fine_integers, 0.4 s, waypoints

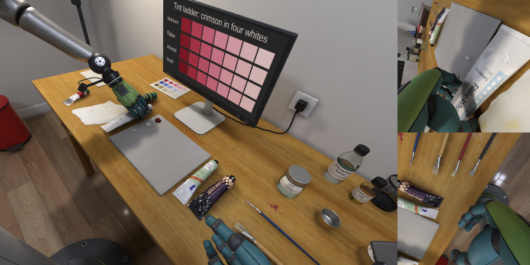R 431 -197 201, -12 93 -34, 8 -33 -94, 40, tips 15 19 124, 24 74 126, 6 74 125, -10 40 66, -22 39 60. L 429 380 17, 41 11 -90, -24 97 1, 45, tips 15 -16 124, 20 -75 125, 4 -78 125, -13 -78 121, -28 -79 109. Camera 324 -261 520, 41 61 -68, 89 -44 13
43144,-19683,20056,-19127,-1525,619,4005,1496,1912,12410,2399,7395,12567,625,7438,12548,-1002,4006,6629,-2165,3883,5968,42884,38018,1670,-3307,26836,838,4535,1537,-1630,12401,2011,-7535,12484,407,-7795,12530,-1288,-7771,12134,-2772,-7883,10948

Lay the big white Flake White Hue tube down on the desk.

43159,-19678,20053,-19127,-1525,620,4035,1455,1968,12414,2398,7435,12567,646,7385,12552,-1007,4001,6620,-2141,3880,5975,42837,38021,1849,-3301,26851,863,5328,1514,-1423,12400,2120,-8575,12491,410,-7899,12525,-1287,-7931,12135,-2763,-8126,10936
